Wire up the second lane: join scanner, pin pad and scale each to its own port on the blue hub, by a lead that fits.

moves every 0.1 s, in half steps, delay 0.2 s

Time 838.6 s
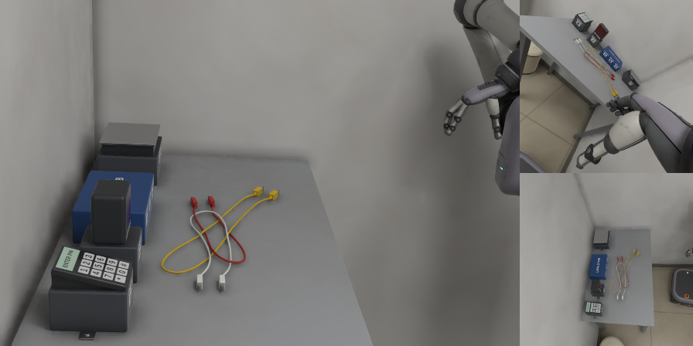C520 R616600606500600500401500511081t513490603i518589604m503590605r489590602e627545678

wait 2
Ri501500500r500491501
Rm501500500r500464495
Ri502500500m502500500r502446473
Rr502455456
Rr502477459
hold
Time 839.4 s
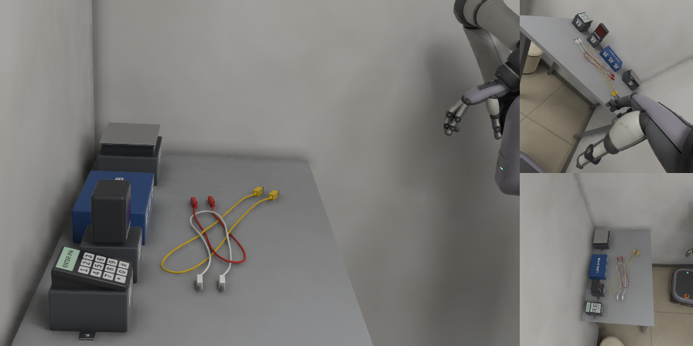C520 R616600606500600500401500511081t513490603i519589604m505590605r490545590e627545678

Rr500500493
Rr500500497
B502502501
B507507503
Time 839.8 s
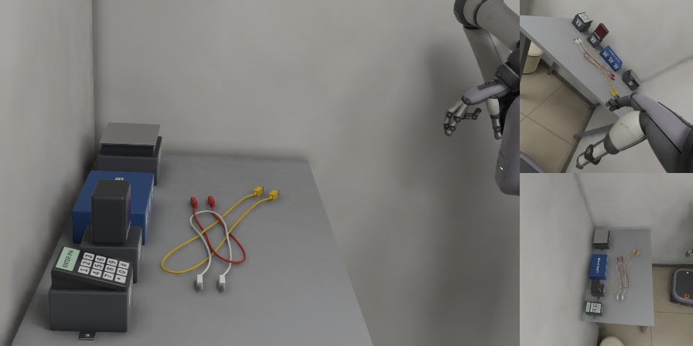C520 R616600606500600500401500511081t513489603i520589604m505590605r491533557e627545678

B515514505
B523521507
B530527510
B536533512
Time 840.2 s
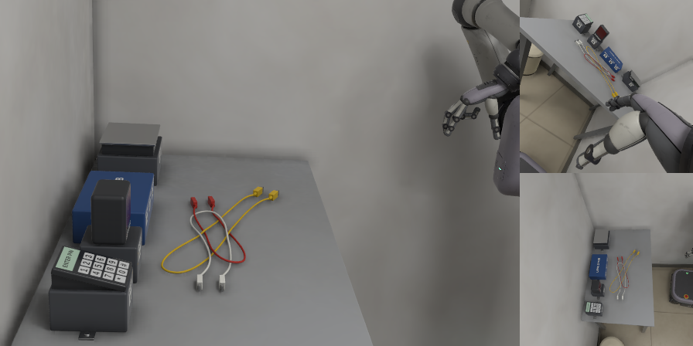C520 R614599604500600500401500510081t513489603i520589604m505590605r491533556e624545675

B542538514
B546543516
B549546517
B550547517
